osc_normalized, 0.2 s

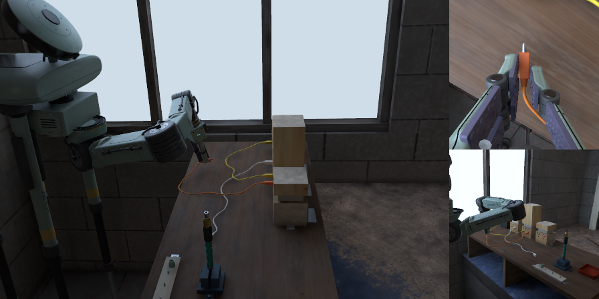R 521 285 54, 19 17 -97, 69 -73 1, 11. Base. Camera 1039 -1153 768, -26 87 -41, 96 27 -5

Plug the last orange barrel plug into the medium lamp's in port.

[0.191, 0.074, 0.102, 0.001, 0.001, -0.150, 0.99, 0.000, 0.000, 0.000]
